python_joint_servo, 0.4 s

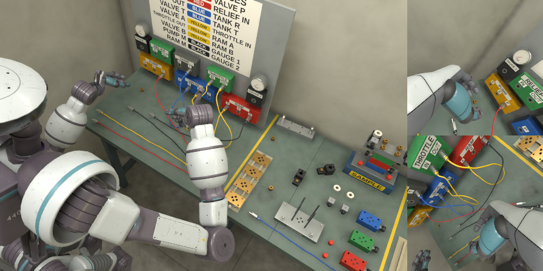R joints 46 38 -24 123 68 -88 122, 594 -68 1024, -5 93 -35, 40 -31 -86, 16, tips 22 33 153, 23 83 155, 9 54 93. L joints 19 13 1 131 -5 -75 100, 661 282 974, 75 -41 -52, -35 -91 21, 38, tips 21 -29 153, 33 -87 155, 9 -87 154. Torso joints 501. Base. Camera -68 -651 2067, 50 32 -80, 56 -83 2
right.servo_j([0.803, 0.669, -0.414, 2.153, 1.194, -1.539, 2.137])
right.gripper.move(0.016)
right.move_thumb(0.022, 0.033, 0.153)
right.move_index(0.023, 0.083, 0.155)
right.move_middle(0.009, 0.054, 0.093)
left.servo_j([0.339, 0.223, 0.021, 2.284, -0.088, -1.315, 1.742])
left.gripper.move(0.038)
left.move_thumb(0.021, -0.029, 0.153)
left.move_index(0.033, -0.087, 0.155)
left.move_middle(0.009, -0.087, 0.154)
torso.move(0.501)
base.move(0.000, 0.000, 0.000)

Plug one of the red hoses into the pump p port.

right.servo_j([0.804, 0.669, -0.415, 2.150, 1.201, -1.541, 2.128])
left.servo_j([0.377, 0.210, -0.011, 2.244, -0.084, -1.358, 2.047])
left.move_index(0.033, -0.087, 0.154)
